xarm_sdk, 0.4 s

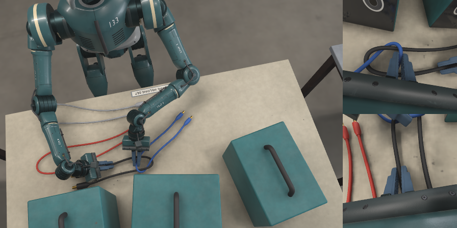R 575 -86 16, -9 70 -71, 99 13 0, 8. L 594 31 38, 71 -19 -68, -24 -97 2, 8. Base. Camera 892 144 1323, -35 6 -93, 20 98 -2
right.set_servo_cartesian([574.6, -86.0, 15.6, -179.8, -45.0, 97.4])
right.set_gripper_position(63)
left.set_servo_cartesian([594.3, 30.7, 37.8, 178.6, -47.4, -13.1])
left.set_gripper_position(58)
base.move(0.0, 0.0, 0.0)

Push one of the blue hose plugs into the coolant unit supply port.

right.set_servo_cartesian([574.3, -85.9, 14.6, -179.7, -44.8, 97.2])
right.set_gripper_position(2)
left.set_servo_cartesian([587.4, 40.7, 113.6, 171.5, -57.3, -11.8])
left.set_gripper_position(0)
base.move(-0.2, -0.1, 0.0)
